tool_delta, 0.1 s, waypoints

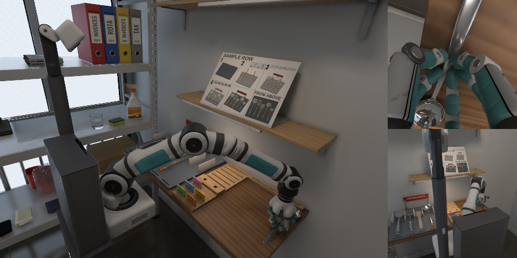R 411 737 678, 2 100 2, -11 -2 99, 17, tips 0 -23 147, 12 -3 148, 8 11 147, -7 10 147, -21 -7 147. Base. Camera 748, 2 41 91, 100 -6 0

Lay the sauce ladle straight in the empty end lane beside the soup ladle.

R500500500500500500483t500500500i492501501m497495500r504495500l500500500 B500500499
